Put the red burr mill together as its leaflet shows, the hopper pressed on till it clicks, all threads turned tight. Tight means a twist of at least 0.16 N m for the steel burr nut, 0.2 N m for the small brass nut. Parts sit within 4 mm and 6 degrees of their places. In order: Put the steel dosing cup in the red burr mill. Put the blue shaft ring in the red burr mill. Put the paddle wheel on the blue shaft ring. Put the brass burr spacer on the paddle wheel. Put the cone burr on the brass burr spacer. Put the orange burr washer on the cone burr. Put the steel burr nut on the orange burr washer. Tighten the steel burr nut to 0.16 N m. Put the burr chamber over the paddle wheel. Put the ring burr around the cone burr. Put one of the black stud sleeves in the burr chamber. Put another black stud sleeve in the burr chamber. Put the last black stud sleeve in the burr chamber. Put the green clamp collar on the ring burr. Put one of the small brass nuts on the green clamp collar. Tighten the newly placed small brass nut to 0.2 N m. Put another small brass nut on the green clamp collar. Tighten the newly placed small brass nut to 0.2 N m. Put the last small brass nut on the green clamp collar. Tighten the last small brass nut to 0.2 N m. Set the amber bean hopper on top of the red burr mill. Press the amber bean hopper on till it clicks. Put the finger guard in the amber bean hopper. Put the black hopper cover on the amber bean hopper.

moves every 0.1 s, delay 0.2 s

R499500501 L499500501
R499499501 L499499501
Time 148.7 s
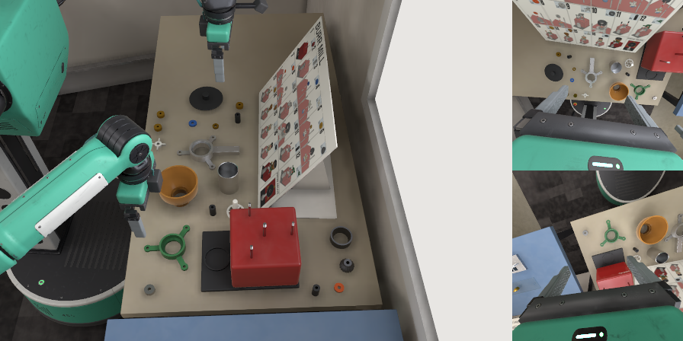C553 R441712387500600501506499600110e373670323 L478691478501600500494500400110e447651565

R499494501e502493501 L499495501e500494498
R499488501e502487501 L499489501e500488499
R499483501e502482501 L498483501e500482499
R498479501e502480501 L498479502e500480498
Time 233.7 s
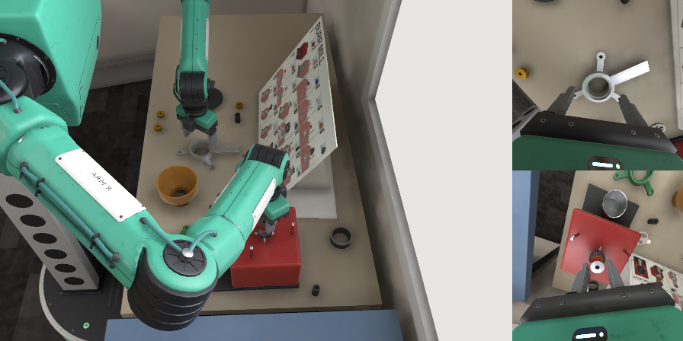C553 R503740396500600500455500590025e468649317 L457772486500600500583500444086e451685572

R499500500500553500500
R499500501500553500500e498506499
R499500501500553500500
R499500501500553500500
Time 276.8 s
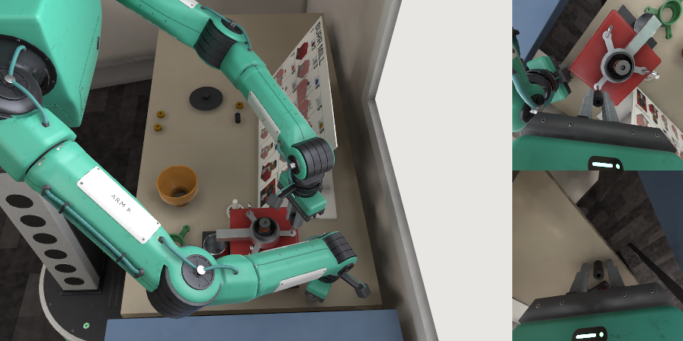C553 R535784374491600504454500411034e466684334 L520740397492599495446500584016e476679480

L498524502
L499522501
L499516501
L499510501
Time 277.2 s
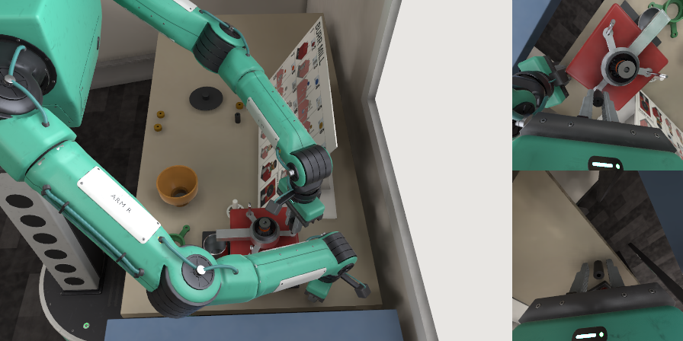C553 R535784374491600504454500411034e466684334 L520748397492600495446500584016e474681478

R499500500 L499504501
hold
hold
hold
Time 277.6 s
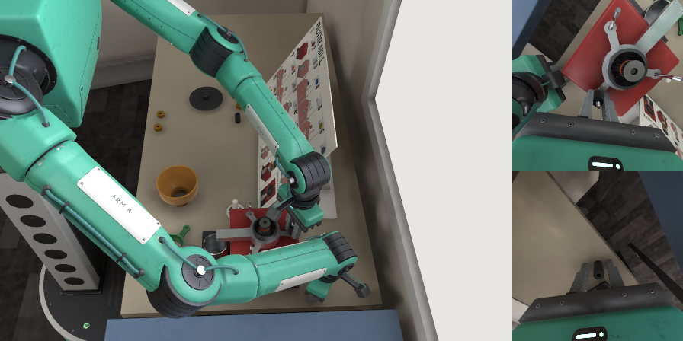C553 R535784374491600504454500411034e466684334 L520751397492600495446500584016e473682477

R499500501500500500474 L499500501500500500512
hold
hold
hold
R499492501 L498492501
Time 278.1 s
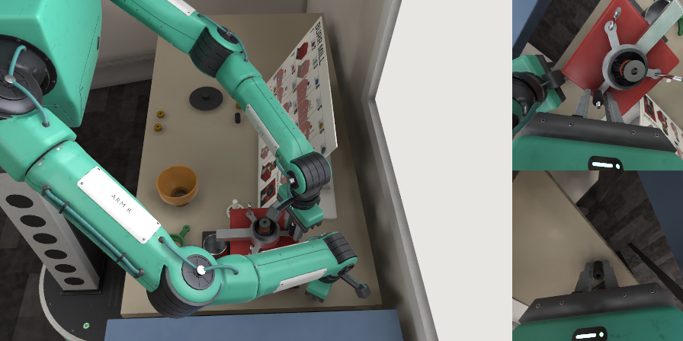C553 R535784374491600504454500411017e466684334 L520751397491600495446500584028e473682477

R499478501 L498478501
R498465501 L499467502
R496456501 L499465502
R492451501 L494474511
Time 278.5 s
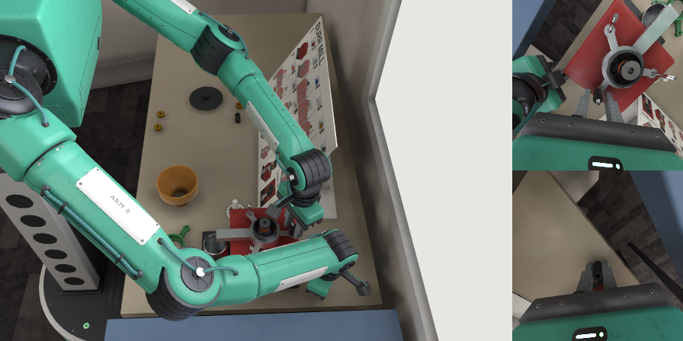C553 R535778374491600504454500411017e466680330 L520745397492600495446500584028e475680479

R487447502 L485489527
R479449505 L480502542500500499506e502519548
R472453507 L478510547501500499500
R465457508 L478514549
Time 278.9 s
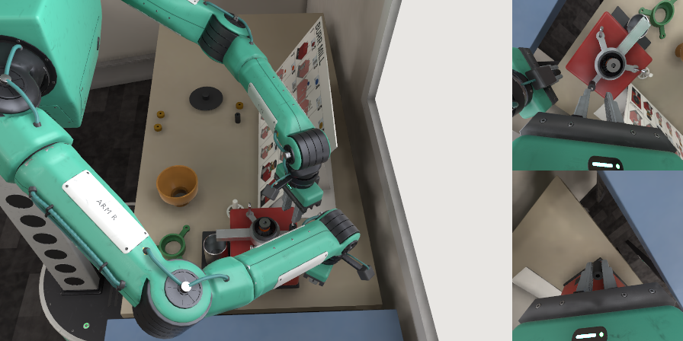C553 R531756374492600504454500411017e462670319 L516736404492600495446500584028e478682494

R459464509 L479514548501500500500
R453470510 L480515549
R450478512e483487482 L481516548501500499500
R451486513 L482516550
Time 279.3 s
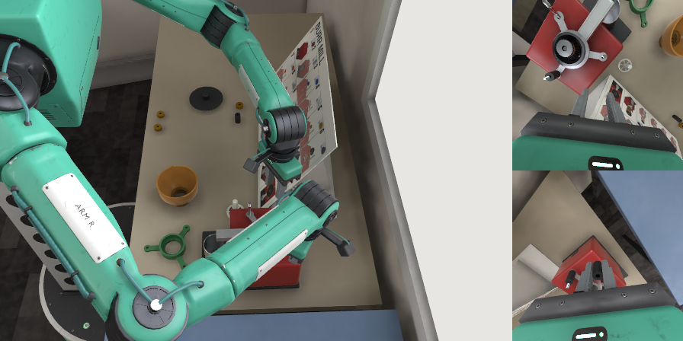C553 R515738377492600504455500411017e454663309 L507741425494600496446500584034e475689516

R457494512 L483516550
R470499509 L484516549501500500500
R487500504 L485516548501500499500
R497501501500500500500 L485516548
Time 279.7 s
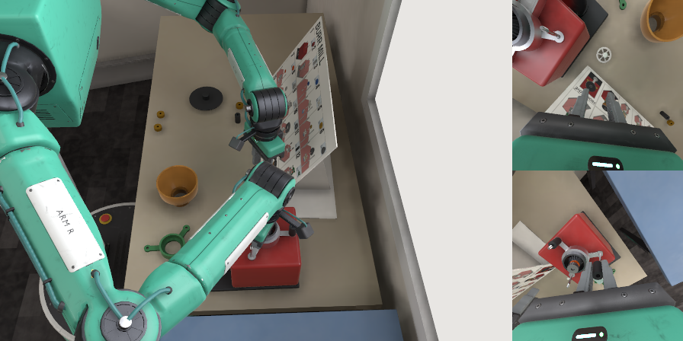C553 R495733382491600504455500411017e448661304 L499748446495600496446500584034e468693537

L486516550
L487515550501500499500
L487515550
L487515549501500499500
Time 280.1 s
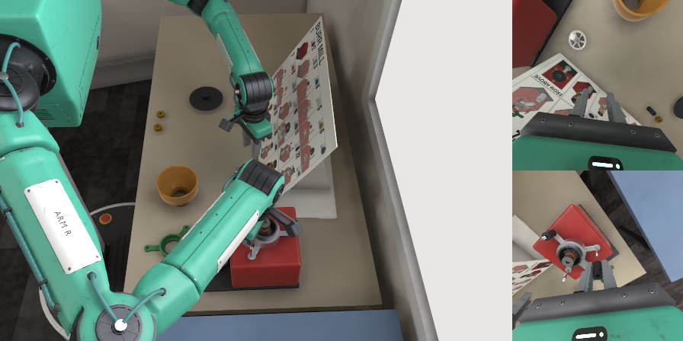C553 R494733382491600504455500411017e448661303 L493754467496600497446500584034e458693556

L489516550
L490516550501500499500
L490515550
L491515550
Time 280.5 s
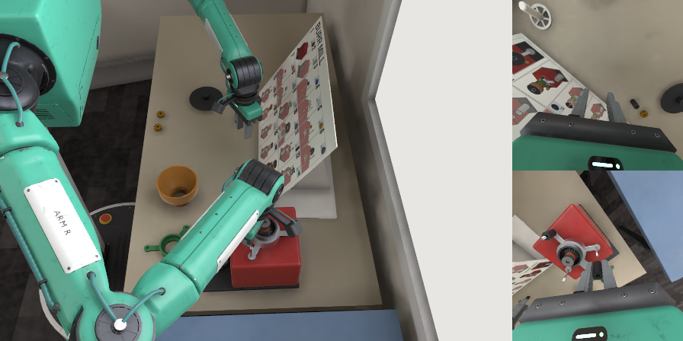C553 R494733382491600504455500411017e448661304 L488761489498600499446500584034e446689573

L492516550501500499500
L493515545e479484524
L495514538500500499500
L498511525500500499500
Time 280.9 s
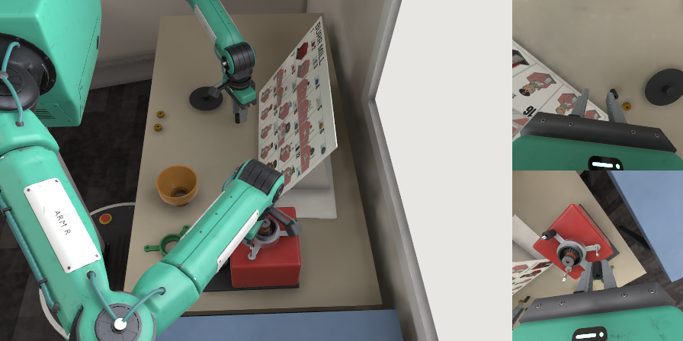C553 R494733382491600504455500411017e448661304 L485767510499600500446500584034e434684585

L498506511
hold
hold
hold
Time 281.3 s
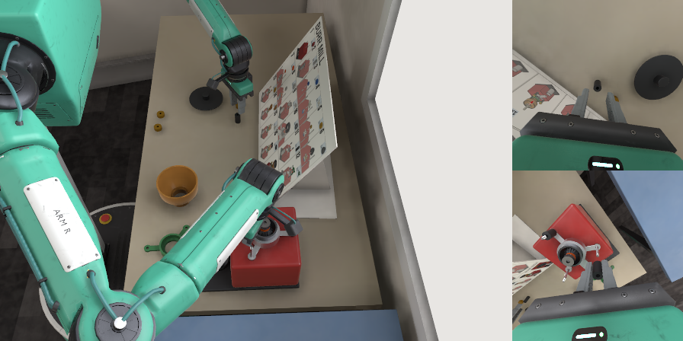C553 R494733383491600504455500411017e448661304 L484770519500600500446500584034e431682588

hold
hold
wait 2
R501506498 L499511499
R502512497 L498521498
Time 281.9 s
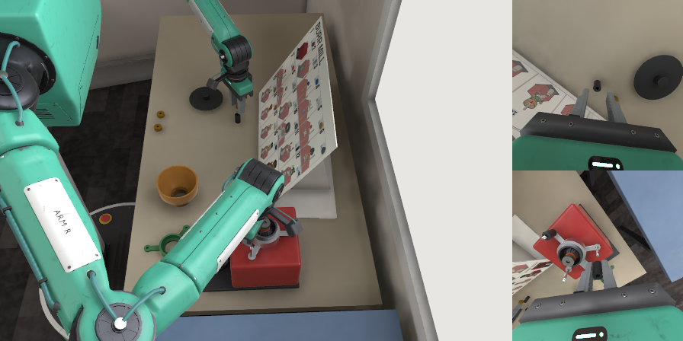C553 R494733383491600504455500411017e448661304 L484770519500600500446500584034e431682588

R501513498 L498529498
R500511499 L499532499
R499510500 L499525500
R499509500 L499515500
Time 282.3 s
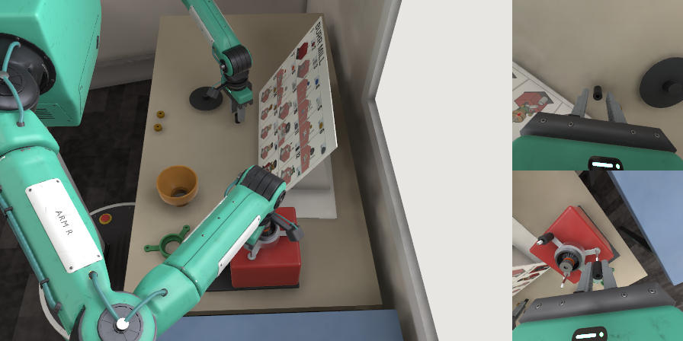C553 R495737382491600504455500411017e448662304 L483782518500600500446500584034e431687584

L499507501
R499502500
hold
hold
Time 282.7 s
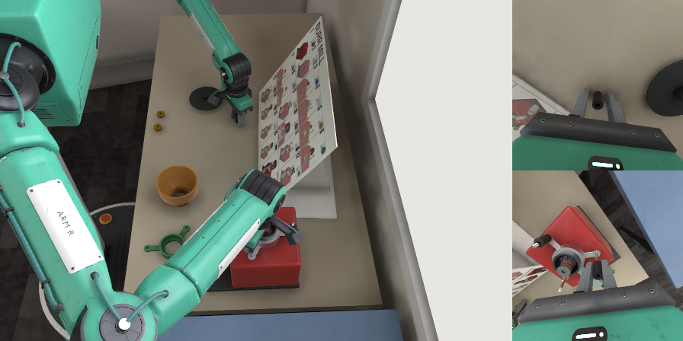C553 R495740381491600504455500411017e448663304 L483785518500600500446500584034e431689583

R499510501 L499501500
R499520501 L499500500
R499524500
R500522499
R499516500
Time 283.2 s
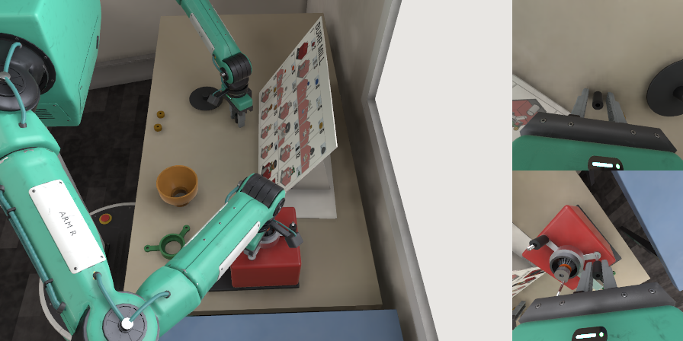C553 R495745382491600504455500411017e448666306 L483785518500600500446500584034e431689583

R499509500
R499504500 L500500501
R499502500
hold
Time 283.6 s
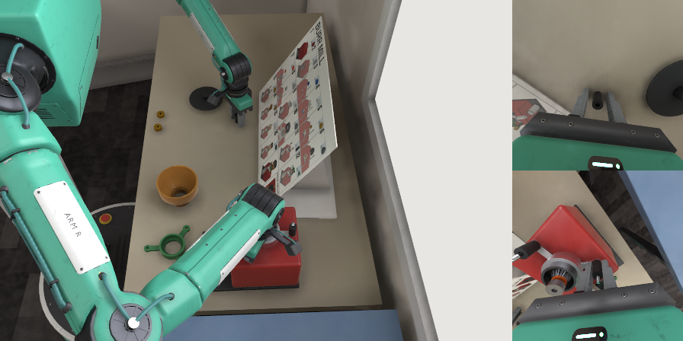C553 R495751382491600504455500411017e448668307 L483785518500600500446500584034e431688583

hold
R499501500500500500511 L499501500500500500474
hold
hold
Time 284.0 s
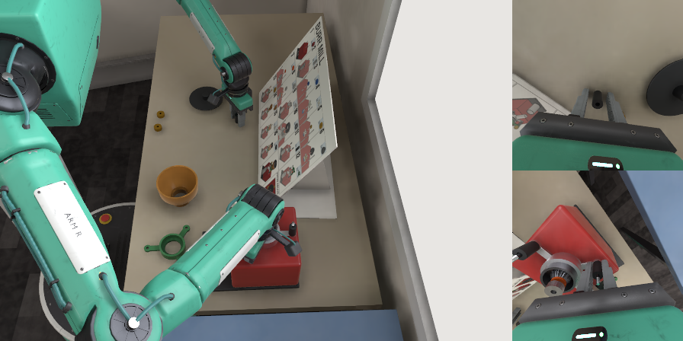C553 R495751382491600504455500411027e448668307 L483785518500600500446500584020e431688583

hold
R499498500 L499498500
R499485500 L499486500
R499471500 L500473498e504487508
R499465500e501483494 L500469485e510490502
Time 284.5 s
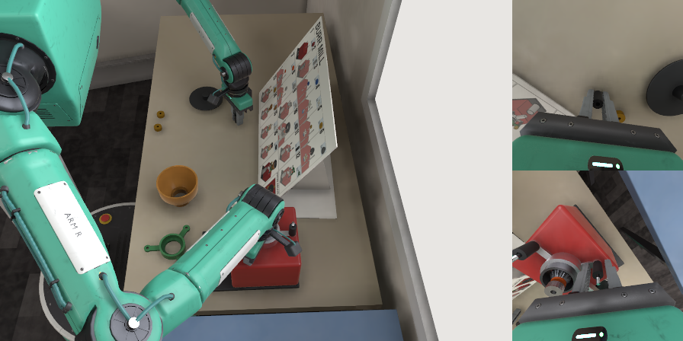C553 R495750381491600504455500411028e448667306 L483784518500600500446500584016e431687584

R496468502e501485495 L501472471
R483483507500497499500e499492497 L503475461
R468501514500493499540 L503477455
R460513517499492499540 L503479453
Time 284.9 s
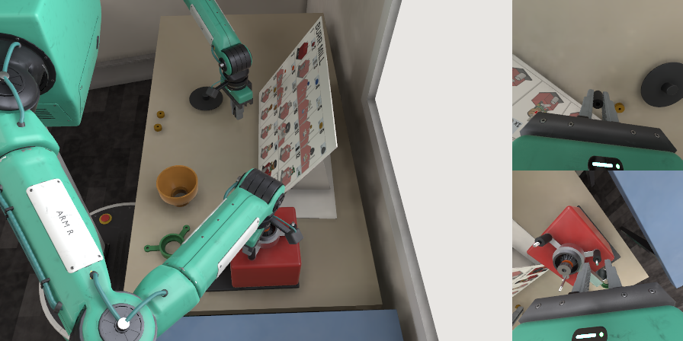C553 R494736382492600504455500411028e447662303 L484771510500600500446500584016e437686582

R457518519499492498540 L503480452
R457522519499492498522 L503482453
R458523519500491498500 L503482453
R458524519500491498500 L503482452e528506463
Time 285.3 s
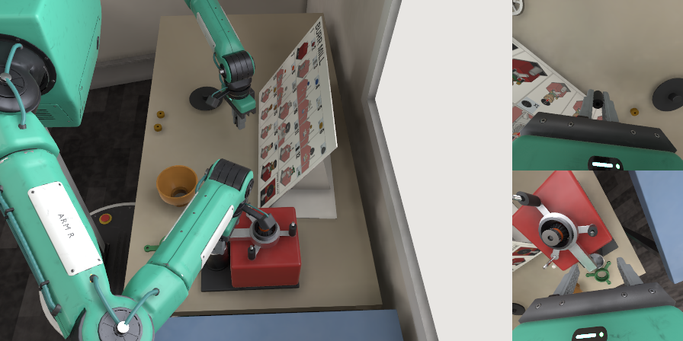C553 R477742389494600502466500406084e446667304 L486761489500600500446500584016e447691570

R459526518500492498500 L503483452
R461528517500492498500e502520512 L503483453
R462530517499492498500 L503483452
R465533516499491498500 L503483452
